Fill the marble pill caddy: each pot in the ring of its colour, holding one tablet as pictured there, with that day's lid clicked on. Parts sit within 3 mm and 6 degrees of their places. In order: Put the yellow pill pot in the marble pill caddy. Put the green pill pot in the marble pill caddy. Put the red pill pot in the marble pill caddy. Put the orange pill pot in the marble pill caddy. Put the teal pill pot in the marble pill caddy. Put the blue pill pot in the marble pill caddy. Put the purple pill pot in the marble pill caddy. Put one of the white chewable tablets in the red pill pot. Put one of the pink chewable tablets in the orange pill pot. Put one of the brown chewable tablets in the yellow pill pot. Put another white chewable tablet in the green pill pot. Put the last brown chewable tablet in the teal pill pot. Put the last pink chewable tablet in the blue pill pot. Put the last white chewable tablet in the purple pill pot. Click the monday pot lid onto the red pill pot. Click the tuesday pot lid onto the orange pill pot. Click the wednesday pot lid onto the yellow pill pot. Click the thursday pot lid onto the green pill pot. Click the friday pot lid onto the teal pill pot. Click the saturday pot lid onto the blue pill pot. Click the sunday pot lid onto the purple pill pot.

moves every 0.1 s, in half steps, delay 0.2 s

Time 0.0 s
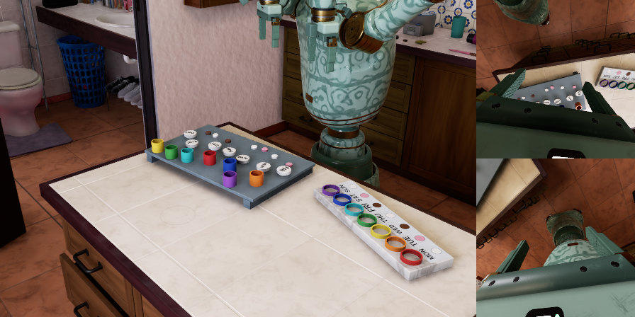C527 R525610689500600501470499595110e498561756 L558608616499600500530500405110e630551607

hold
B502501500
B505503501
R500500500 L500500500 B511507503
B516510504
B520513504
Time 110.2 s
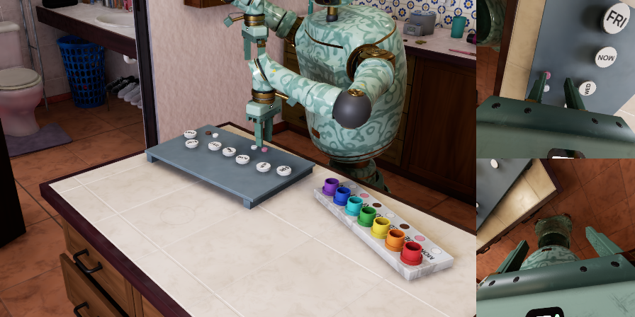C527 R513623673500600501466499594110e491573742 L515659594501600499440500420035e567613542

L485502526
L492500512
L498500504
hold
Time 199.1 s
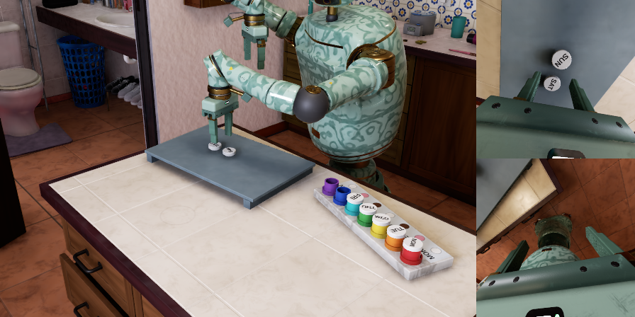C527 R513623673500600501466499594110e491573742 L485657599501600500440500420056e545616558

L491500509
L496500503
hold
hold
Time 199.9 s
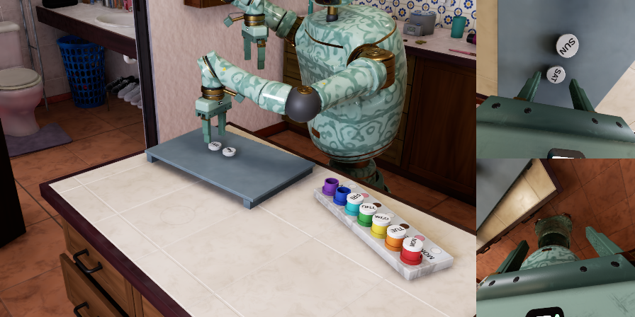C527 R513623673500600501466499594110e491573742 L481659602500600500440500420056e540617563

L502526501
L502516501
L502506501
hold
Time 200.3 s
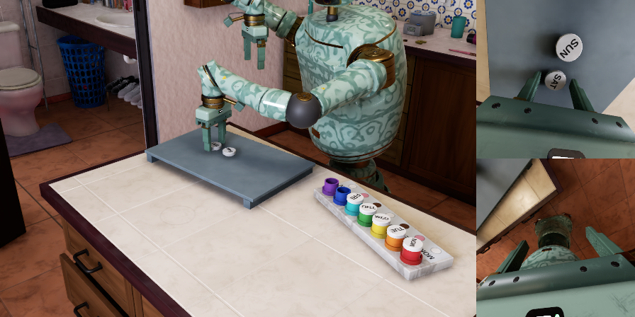C527 R513623673500600501466499594110e491573742 L481666602500600500440500420056e541622563

L500500500
L500500500500500500478
hold
L502498501
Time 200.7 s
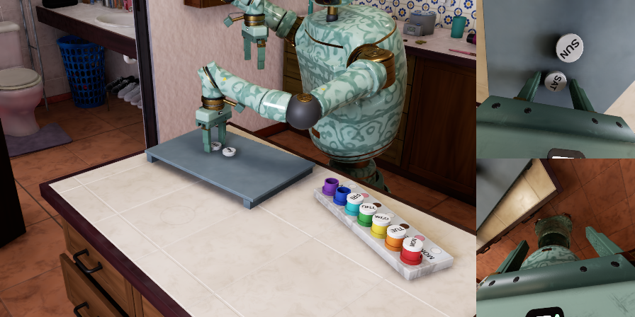C527 R513623673500600501466499594110e491573742 L481666602500600500440500420056e541622563

hold
hold
hold
L500482500
L504464497
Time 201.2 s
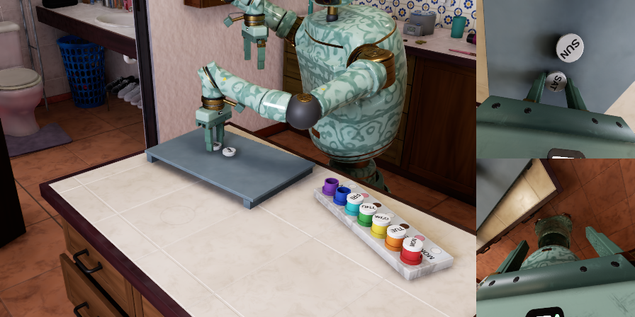C527 R513623673500600501466499594110e491573742 L481666602500600500440500420038e541622563

L522446482
L541442464
L562456443
L579476431
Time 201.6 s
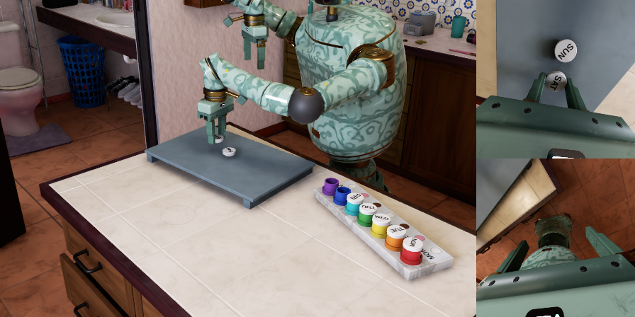C527 R513623674500600501466499594110e491573742 L483658599499600500440499420038e542618561

L586486426e585498436
L586488426
L585490423
L585492423
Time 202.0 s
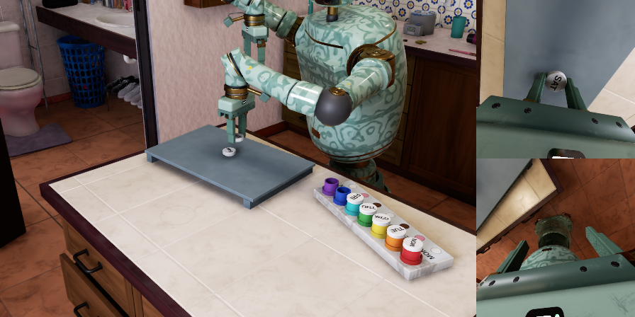C527 R513623673500600501466499594110e491573742 L499653585499600500440499420038e557614548

L587494424
L586496426
L586498426
L584500425
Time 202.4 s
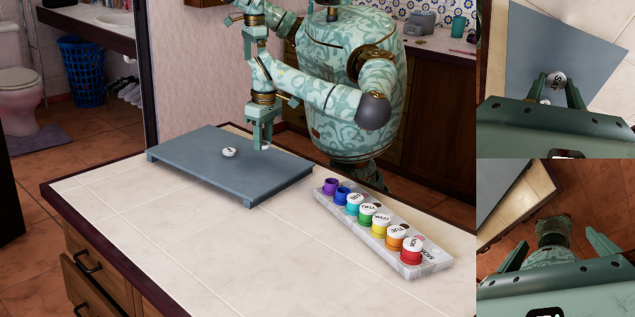C527 R513623673500600501466499594110e491573742 L517651569499600500440499420038e578613538

L585504423
L585504423
L584506425
L583506427
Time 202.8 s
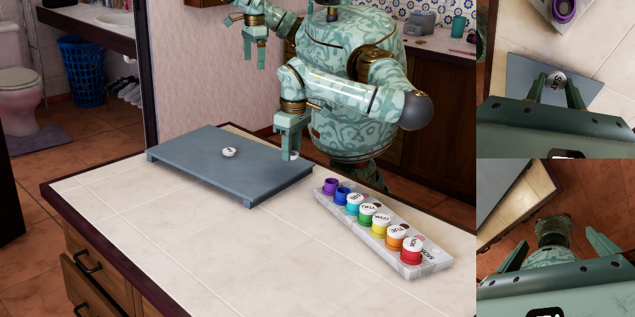C527 R513623673500600501466499594110e491573742 L535652553499600500440500420038e602612536

L580506429
L575506431
L562506443
L551506453
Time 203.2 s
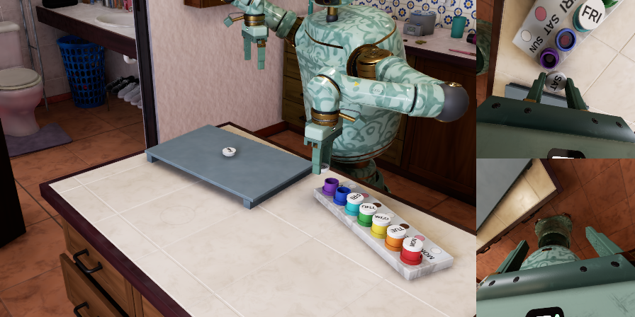C527 R513623673500600501466499594110e491573742 L553653538499600501440500420038e623608540

L537504469
L525500481
L511498492
hold
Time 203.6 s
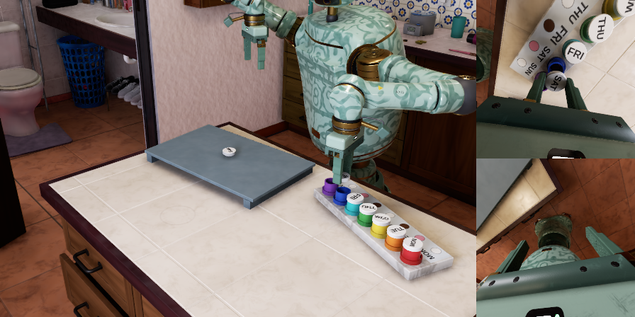C527 R513623673500600501466499594110e491573742 L563654529500600500440500420038e633606544

L500500500
hold
L500502500
L500510500
L502522501
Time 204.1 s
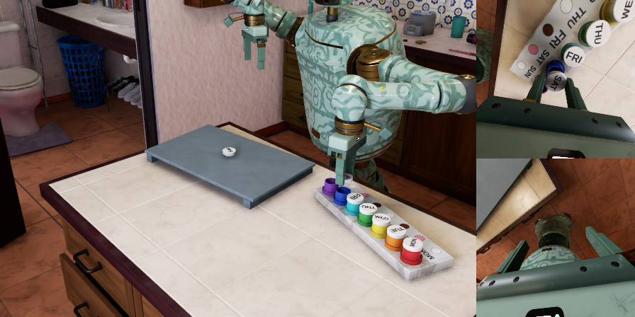C527 R513623673500600501466499594110e491573742 L564654528500600500440500420038e634605544

L502528501
L502528501
L502526501
L499522502
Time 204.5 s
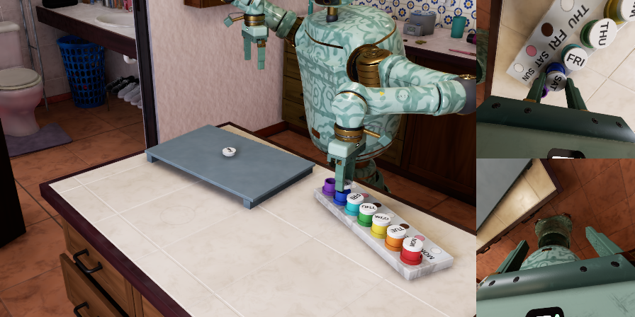C527 R513623673500600501466499594110e491573742 L564659528500600500440500420038e634606544

L499518502
L502520501
L502524501
L502526501
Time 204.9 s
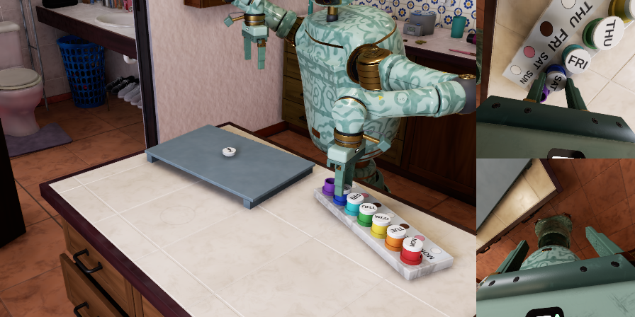C527 R513623674500600501466499594110e491573742 L564662528500600499440499420038e634606544

hold
hold
L500514500
L500502500501500498511
L500500500
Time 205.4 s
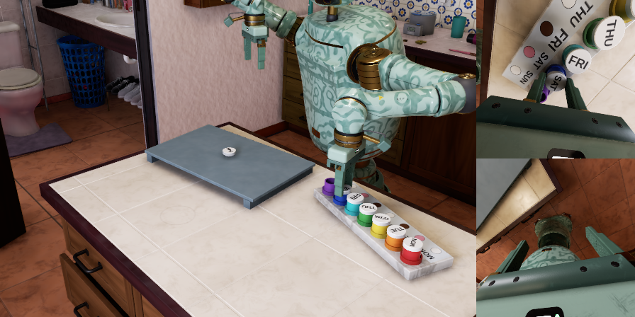C527 R513623674500600501466499594110e491573742 L564662528499600499440499420038e634606544

L500496500
hold
hold
hold
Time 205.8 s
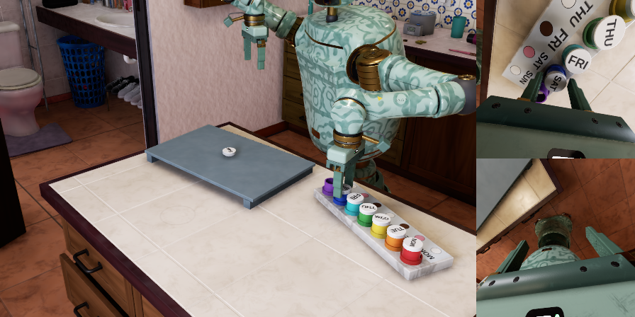C527 R513623673500600501466499594110e491573742 L563662528500600500440500420049e634606544

L502484501
L497468505
L475458524
L450460545502500501507
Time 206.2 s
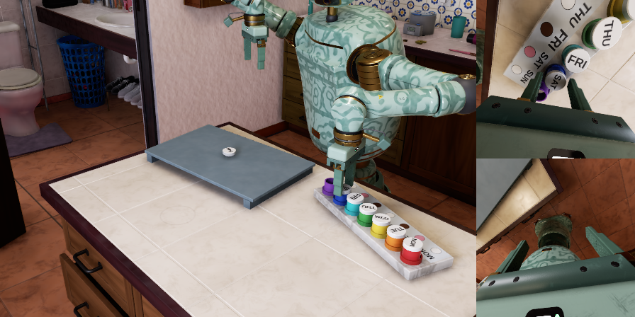C527 R513623673500600501466499594110e491573742 L564660528500600500440500420049e634605544

L431474560
L425488569
L424494572
L421496573500500500500e405524477
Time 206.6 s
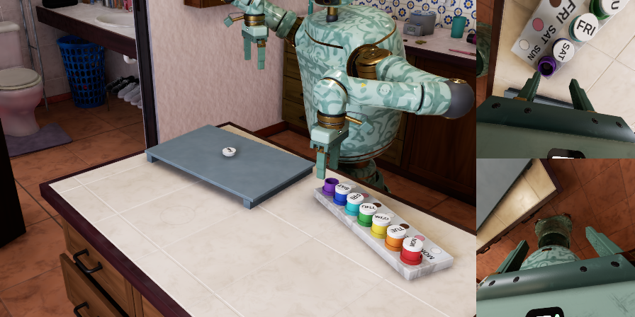C527 R513623673500600501466499594110e491573742 L552653538500600500440500420056e626607541

L421498573e401518484
L420498571
L422502571
L421504573
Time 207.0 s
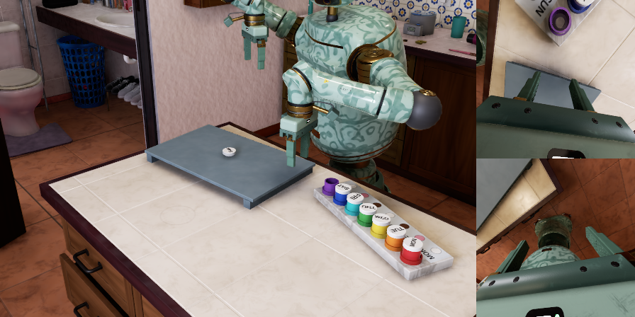C527 R513623673500600501466499594110e491573742 L535653553500600500440500420056e606612536

L422506571
L422508571
L422510571
L423512570
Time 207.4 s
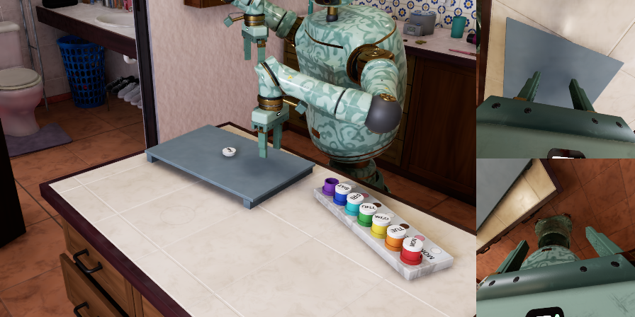C527 R513623673500600501466499594110e491573742 L518654569500600500440500420056e584614537

L426512567
L431510562
L442508552
L456508541
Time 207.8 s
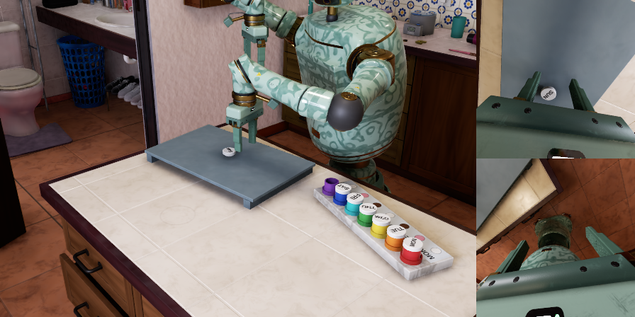C527 R513623673500600501466499594110e491573742 L501656583501600500440500420056e563616544

L469506527
L481504517
L491500509
hold
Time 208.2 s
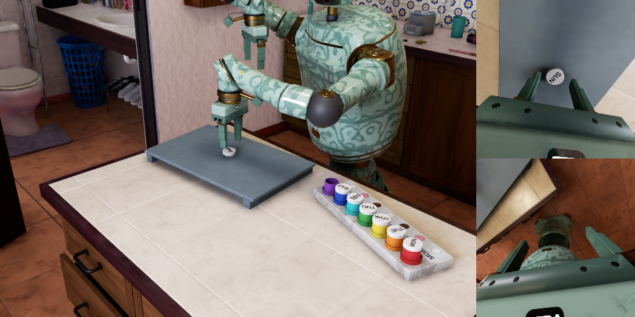C527 R513623673500600501466499594110e491573742 L492658591500600500440500420056e552616551

hold
hold
L500512500
L500524500
L500530500
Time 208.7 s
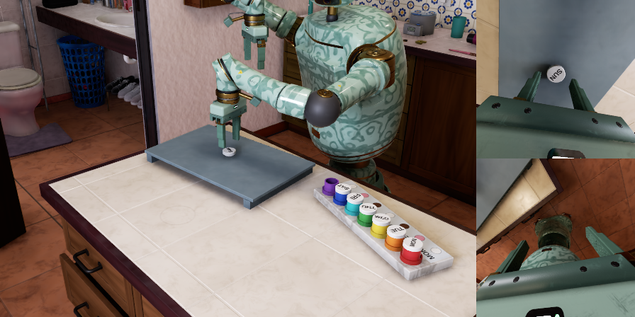C527 R513623673500600501466499594110e491573742 L492658592500600500440500420056e551616552

L500530500e504528502
L502524501e504526502
L500516500
L500508500
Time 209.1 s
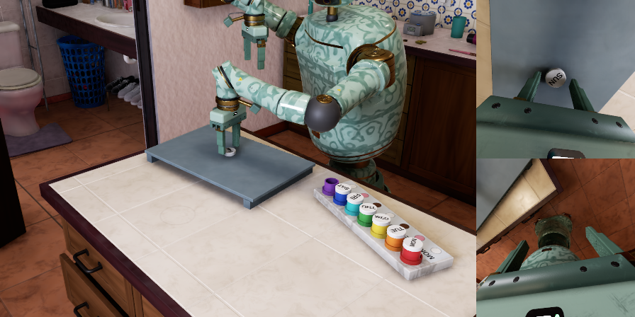C527 R513623673500600501466499594110e491573742 L491664592500600500440500420056e551621553

hold
hold
L503498499500500500478
hold
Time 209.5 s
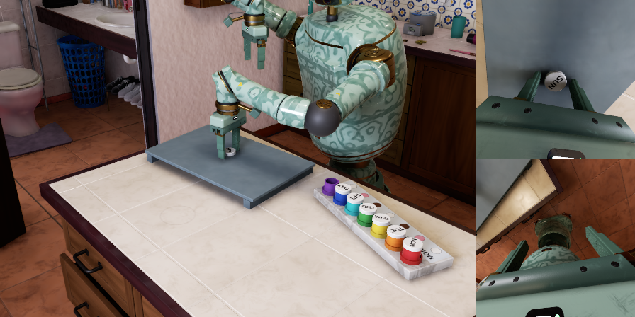C527 R513623673500600501466499594110e491573742 L491666592500600500440500420056e551623553

hold
hold
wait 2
L500482500
L503462499
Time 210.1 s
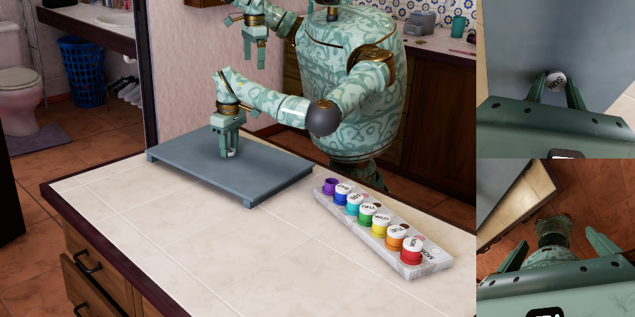C527 R513623673500600501466499594110e491573742 L492666592500600500440500420038e552623553

L516442490
L533432476
L558448457
L577472439
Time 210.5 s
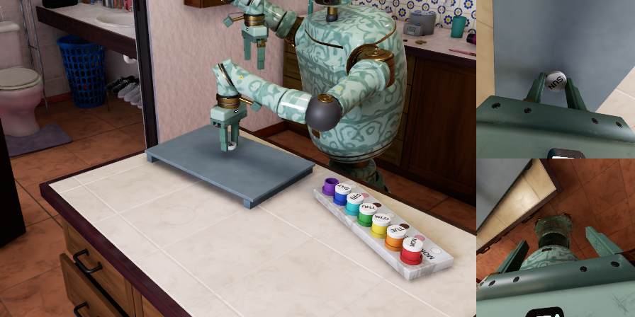C527 R513623673500600501466499594110e491573742 L493659591500600500440500420038e552618551

L588486431
L591492430
L591496430
L591498430
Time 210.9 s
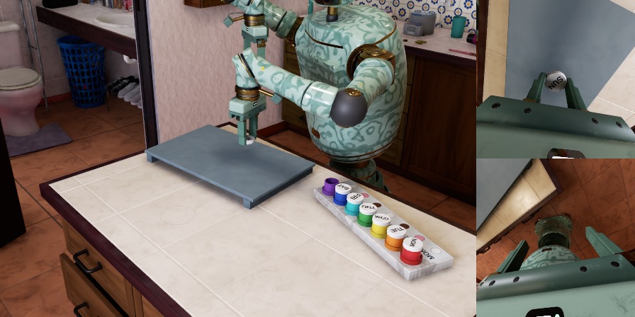C527 R513623673500600501466499594110e491573742 L505652581499600500440500420038e568613542

L591500430
L591502430
L591504430
L590508432
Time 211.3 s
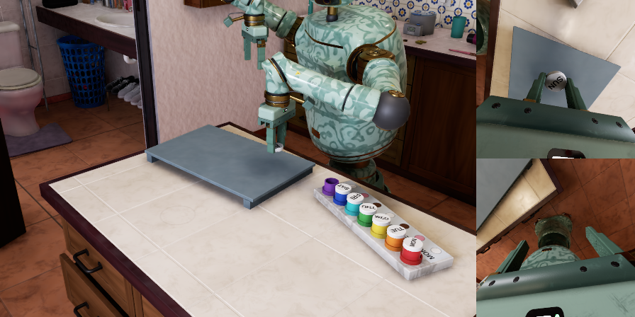C527 R513623673500600501466499594110e491573742 L526651565499600500440500420038e591612536

L585510434
L578508438
L567508448
L555506460
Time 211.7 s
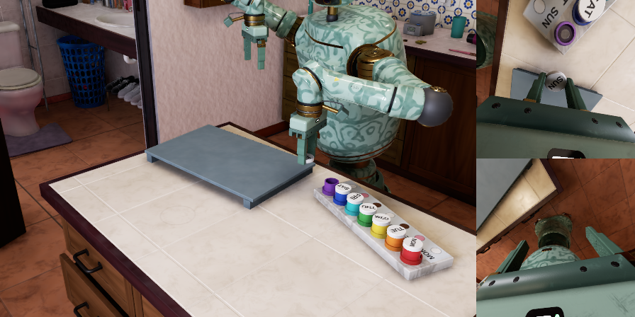C527 R513623673500600501466499594110e491573742 L545653550499600500440500420038e615610538

L538504471
L525502481
hold
hold
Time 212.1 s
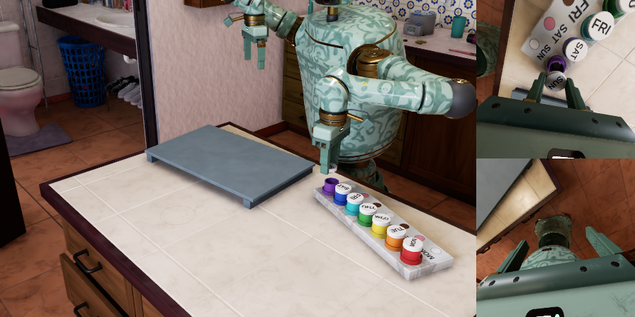C527 R513623673500600501466499594110e491573742 L557654541500600500440500420038e629607542

L500498500
hold
L502500501
L502510501
L500522500
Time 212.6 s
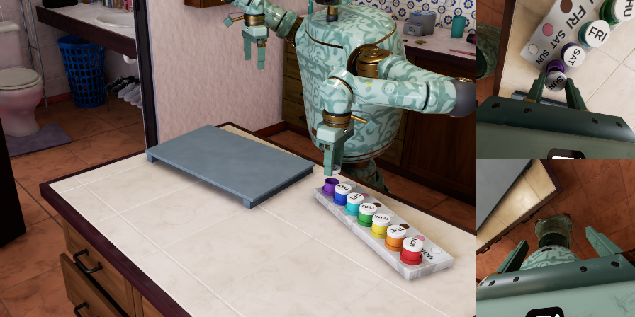C527 R513623673500600501466499594110e491573742 L558654540500600500440500420038e630607543

L500528500
L500528500
L502526501
L502522501
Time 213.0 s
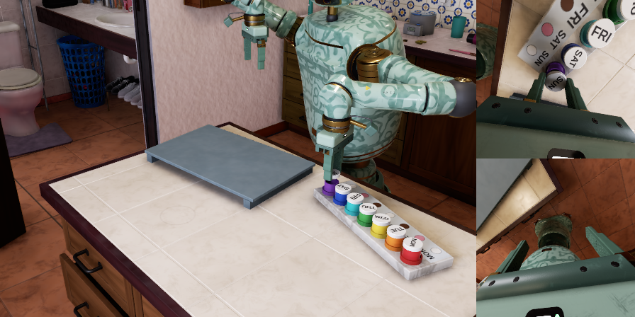C527 R513623673500600501466499594110e491573742 L558658540500600500440500420038e630607543

L502518501
L500520500
L500524500
L500526500
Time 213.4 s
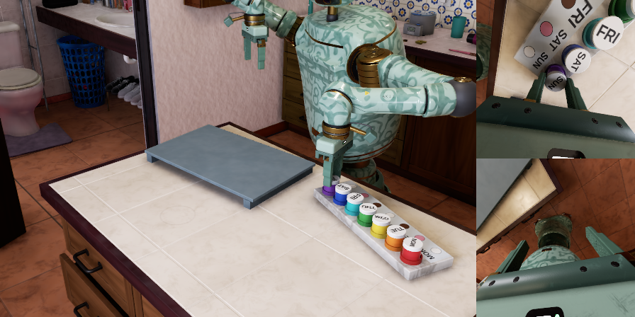C527 R513623674500600501466499594110e491573742 L558662540500600500440500420038e631607543

L502528501
hold
hold
L500512500
L500502500501500498511
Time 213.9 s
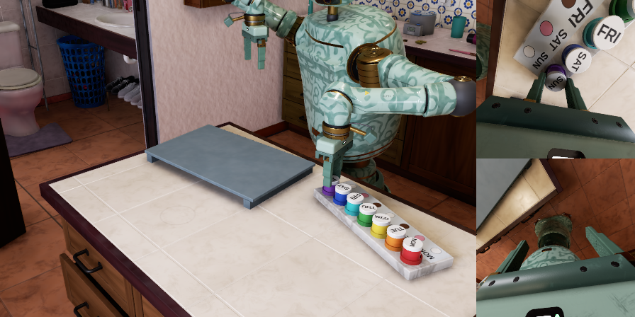C527 R513623674500600501466499594110e491573742 L558662540499600499440499420038e631607543

L500500500
hold
L502496501
hold
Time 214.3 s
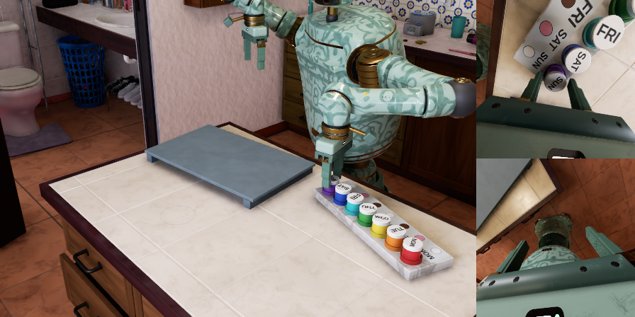C527 R513623673500600501466499594110e491573742 L558662540500600500440500420049e630607543

hold
hold
L500484500
L500466500
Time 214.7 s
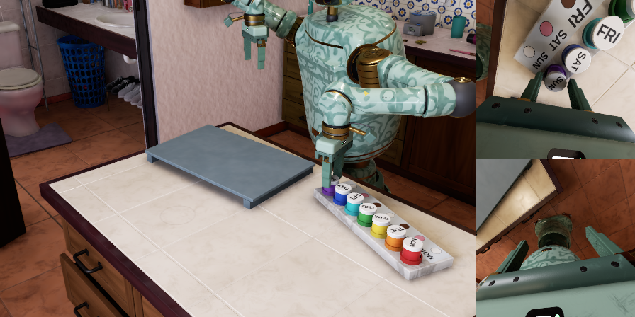C527 R513623673500600501466499594110e491573742 L558662540500600500440500420049e631607543

L500444500
L502428501500500500540
L502428501500500500540
L500440500500500500540
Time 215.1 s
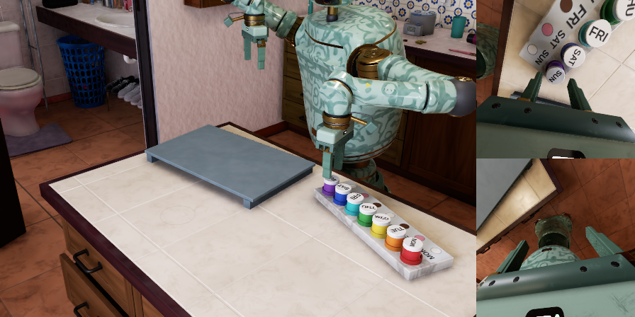C527 R513623673500600501466499594110e491573742 L558653540500600500440500420052e630606543

L500458500500500500521
L500472500
L500486500
hold
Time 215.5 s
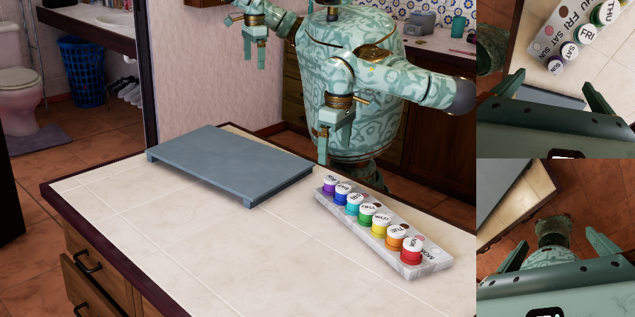C527 R513623673500600501466499594110e491573742 L558642540499600500440499420110e629605542

hold
hold
hold
hold
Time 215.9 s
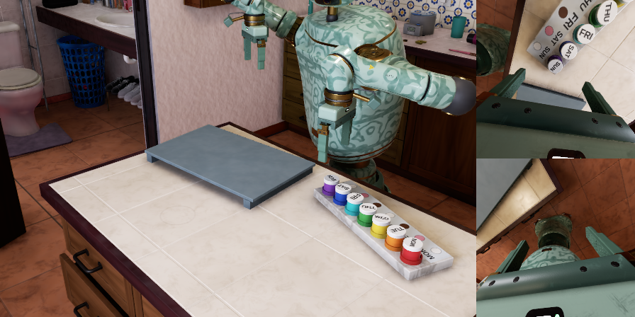C527 R513623673500600501466499594110e491573742 L558641540499600500440500420110e628605542

L501500503
hold
L502500501
hold
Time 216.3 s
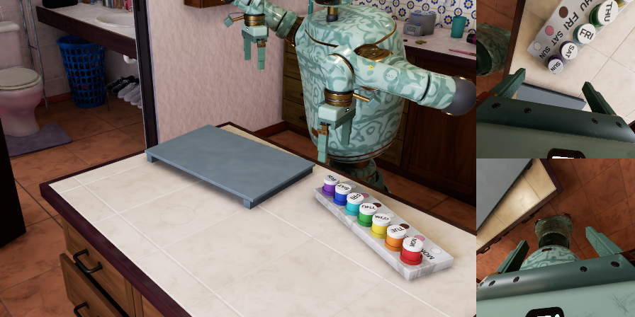C527 R513623673500600501466499594110e491573742 L558641540499600500440500420110e628605542

hold
hold
hold
hold
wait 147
done
